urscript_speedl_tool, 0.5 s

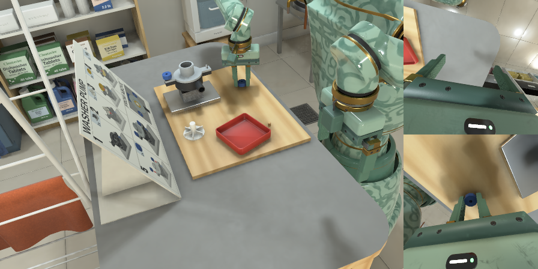R 57 630 957, 0 100 1, -99 0 11, 26. L 208 489 473, 0 100 0, 31 0 -95, 110. Base. Camera 658, -8 66 75, 99 11 0

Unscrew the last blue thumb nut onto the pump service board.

speedl(in_tool([-0.001, -0.001, -0.007, 0.00, 0.00, 0.00]), a=5) # right
rq_move(166) # right
speedl(in_tool([0.000, 0.000, 0.000, 0.00, 0.00, 0.00]), a=5) # left
rq_move(0) # left
set_base([0.000, 0.000, 0.000])
